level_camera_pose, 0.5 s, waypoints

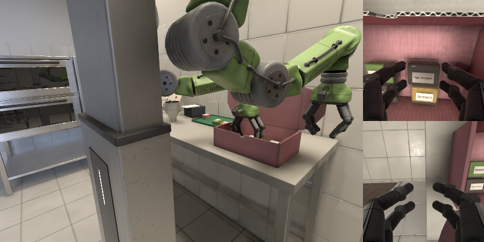R 442 196 553, 3 100 3, -64 0 77, 32, tips 18 -24 146, 18 24 146, -18 24 147, -18 -24 146. L 259 273 719, 6 100 -3, -63 6 77, 57, tips 18 36 146, 18 -37 147, -18 -37 147, -18 36 146. Base. Camera 315, -1 26 97, 100 4 0
R610549388503600503436500577032t500500500i500500500m500500500r500500500 L565568430506600497437506577057t500500500i500500500m500500500r500500500 B500500500

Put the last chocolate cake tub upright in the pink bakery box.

R610549388502600503436500577032 L567572431507600497437506577052t500499500i500501500m500501500r500499500
